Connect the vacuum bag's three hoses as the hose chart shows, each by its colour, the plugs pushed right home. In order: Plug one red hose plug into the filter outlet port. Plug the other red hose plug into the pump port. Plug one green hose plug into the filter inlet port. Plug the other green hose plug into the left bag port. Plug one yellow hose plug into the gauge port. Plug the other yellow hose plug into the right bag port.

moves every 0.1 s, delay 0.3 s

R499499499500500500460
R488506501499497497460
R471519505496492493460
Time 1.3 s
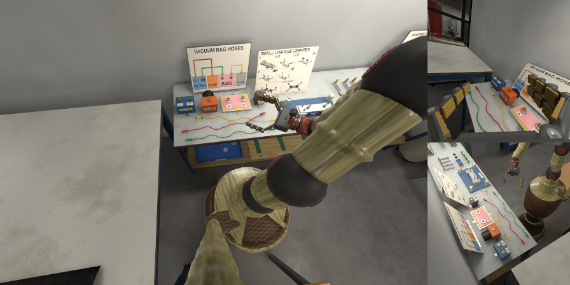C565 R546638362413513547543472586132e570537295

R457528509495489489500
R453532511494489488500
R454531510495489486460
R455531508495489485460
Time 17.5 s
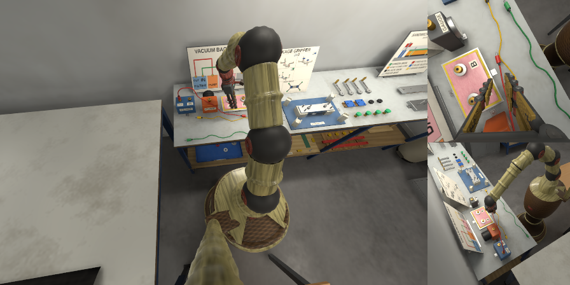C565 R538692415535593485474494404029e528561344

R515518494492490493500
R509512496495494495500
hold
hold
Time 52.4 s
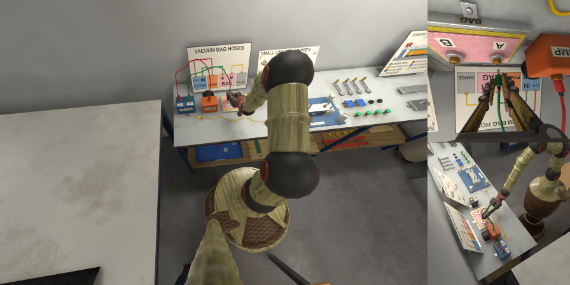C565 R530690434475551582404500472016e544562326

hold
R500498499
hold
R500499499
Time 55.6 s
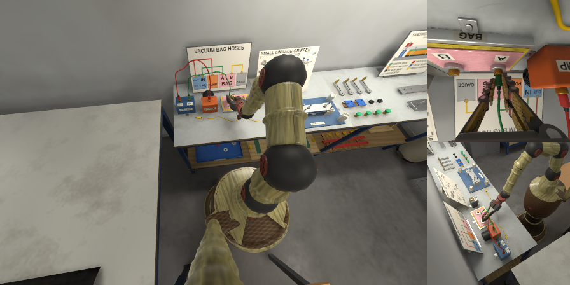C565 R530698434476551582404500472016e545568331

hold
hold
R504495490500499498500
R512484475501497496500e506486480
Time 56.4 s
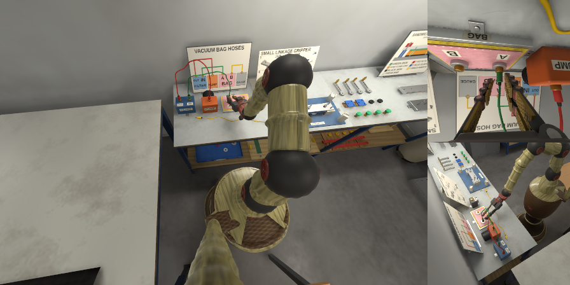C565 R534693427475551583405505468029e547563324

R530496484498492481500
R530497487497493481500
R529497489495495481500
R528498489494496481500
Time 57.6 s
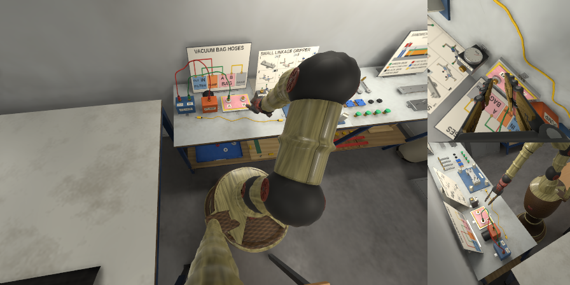C565 R565689412501578563440551438029e550551308

R521498495487497485500
R520499494486497486500
R520498495486497486500
R520499495485496486500
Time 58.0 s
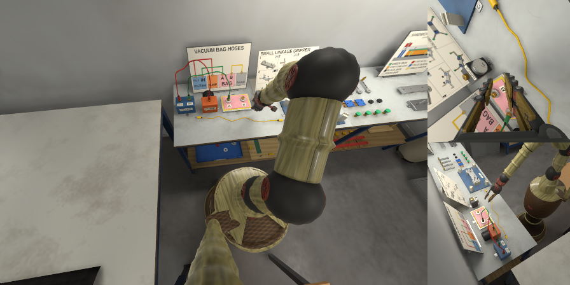C565 R574689410516586549455550426029e549550310

R521499494485496487500
R521500494484496488500
R522500494484495489500
R522500494483495489500
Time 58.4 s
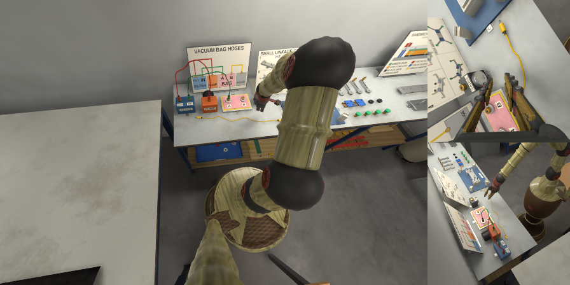C565 R582690408530590532467541415029e549549316

R523501494483494490500
R523502493483494491500
R525504493483493492500
R525505493483492493500
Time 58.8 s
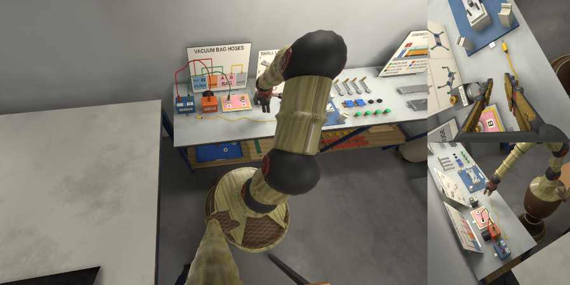C565 R591691405541590513479524405029e551551324

R525508493483492494500
R524510493483491495500
R522514493484491496500
R520517494487492497500
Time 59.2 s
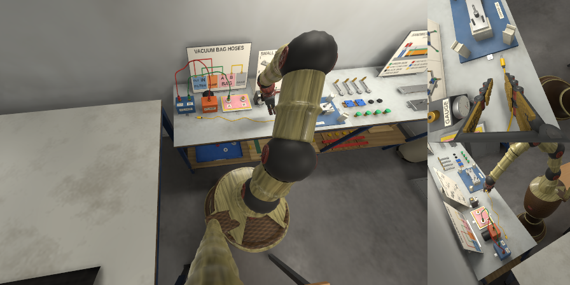C565 R601693403548588497490502400029e554557333

R514515494491494498500
R507506496
R501499498
hold
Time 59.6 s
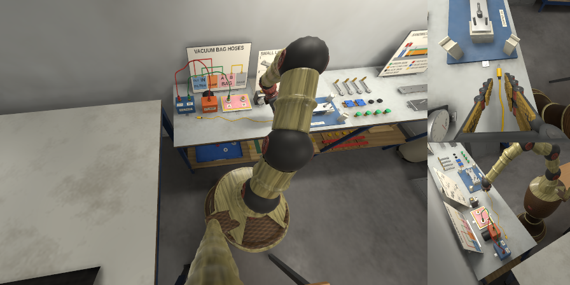C565 R609700400552584486501482402029e557564340

hold
hold
hold
R507510498
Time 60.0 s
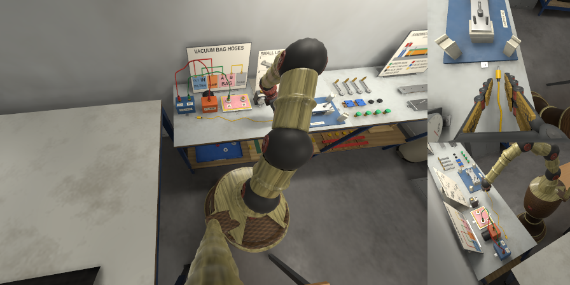C565 R610701400553584486502482402029e557564341

R514521497500501500500
R516525495
R513518497500501499500
R508511496
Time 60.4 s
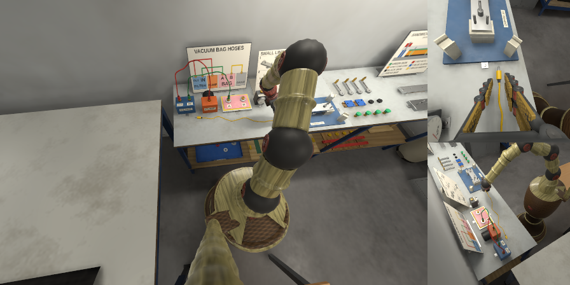C565 R613705400552584485501482402029e560567343

R504506497
hold
hold
hold
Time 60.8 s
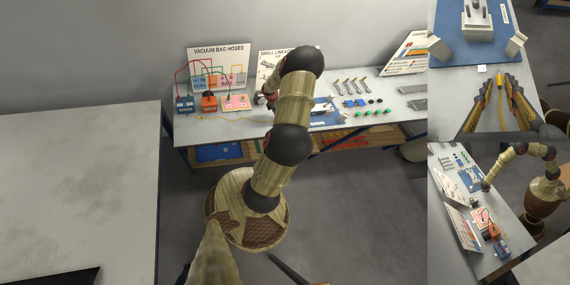C565 R616711399553583484500481402029e562571345

R500499499501500500471
hold
R499498498500500500500
hold
R499498499
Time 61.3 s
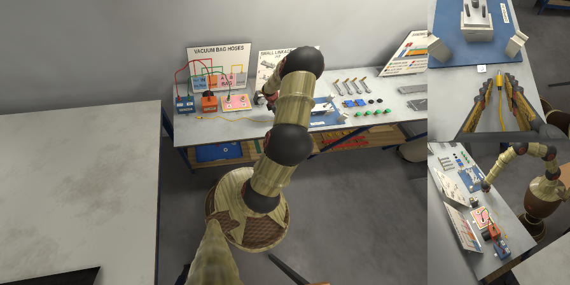C565 R617712399553583485500482402029e562572345

hold
hold
hold
hold
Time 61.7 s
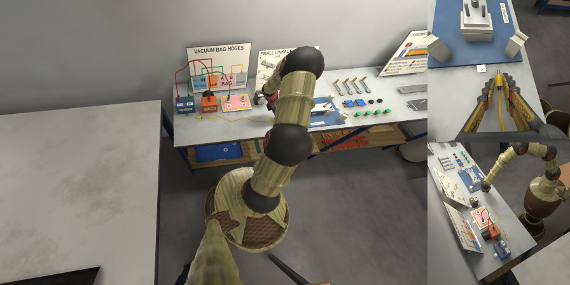C565 R617712399553583485500482402017e562572345

hold
hold
hold
R500480499502502503500
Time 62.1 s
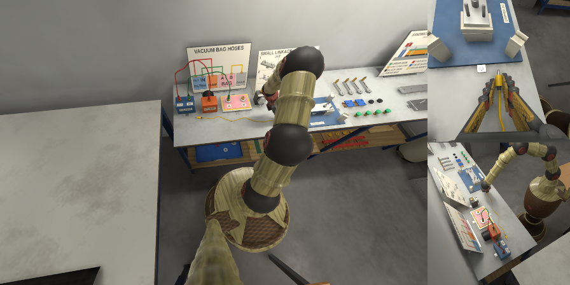C565 R617712399553583485500482402016e562572345

R501463499505505506500
R502454501508508509500
R502460499509510512500
R503464504510511513500
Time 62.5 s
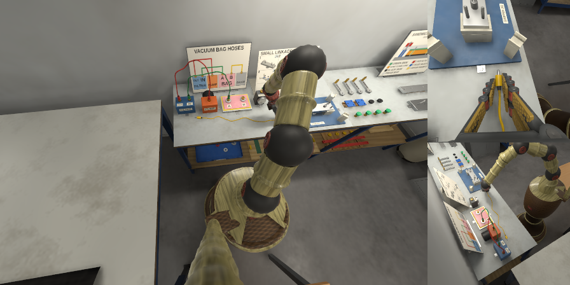C565 R617705399550586486498485401016e563566341

R504467507511512513500
R504469509512511512500
R504471511512511512500
R504473512512511513500
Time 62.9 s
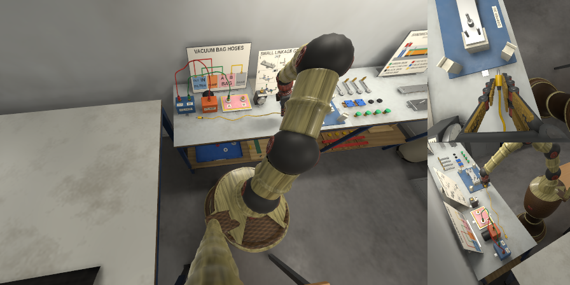C565 R618691401533594492485497401016e566556332

R505476514512510513500
R505480515513510513500
R505482517513510512500
R504483518513510512500
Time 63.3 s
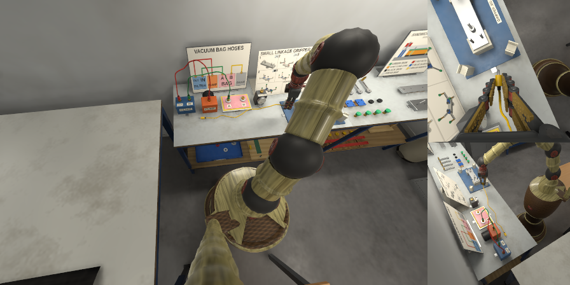C565 R620681406517598504470509405016e570551326

R502485518513510512500
R498487517513510513500
R495489517513510513500
R492490517514509513500
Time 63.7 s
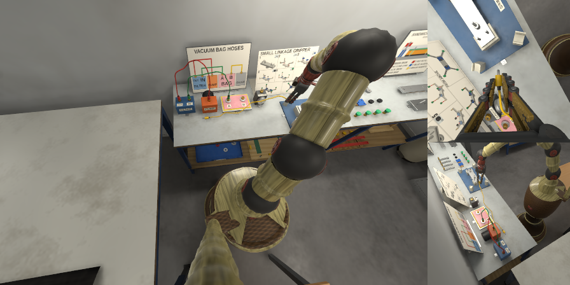C565 R621675414502598520455519413016e574550323

R490493516514509513500
R487495515513510513500
R485497514512510513500
R483498513512510514500
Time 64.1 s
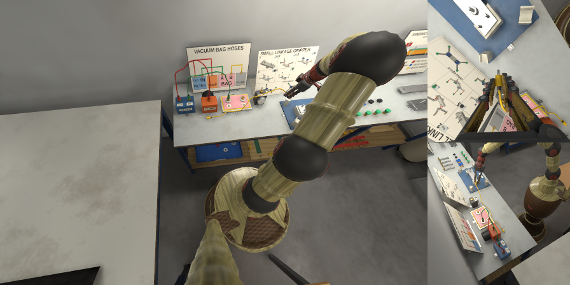C565 R619672421490592538440525424016e576551321

R481500511512510514500
R480502510511511514500
R479502510511511514500
R477503510510511515500
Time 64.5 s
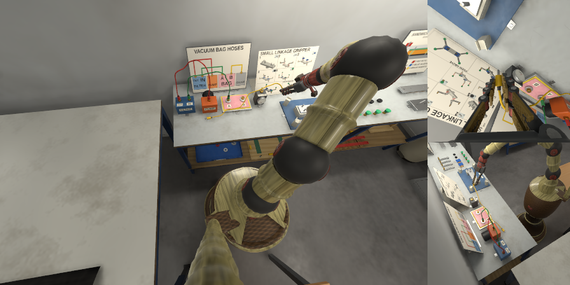C565 R613672427480582554426524437016e577552320

R477503511510511515500
R476503511509511514500
R475504511509511514500
R474503511508512514500
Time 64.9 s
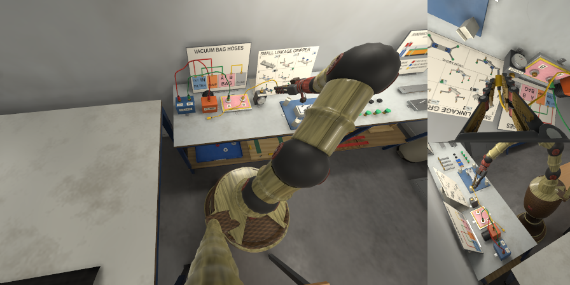C565 R604674432475569568413515452016e577556320

R474504511508512514500
R473503513506508510500
R473503514503504505500
R481501509
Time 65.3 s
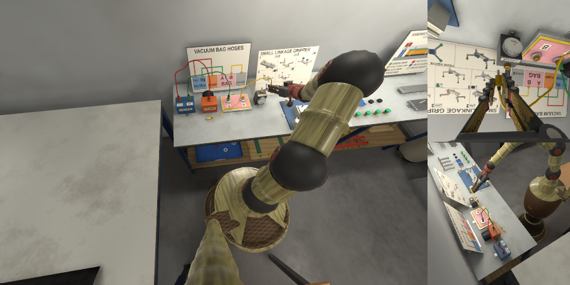C565 R595676437475556579405503468016e574560321

hold
R499497498
hold
hold
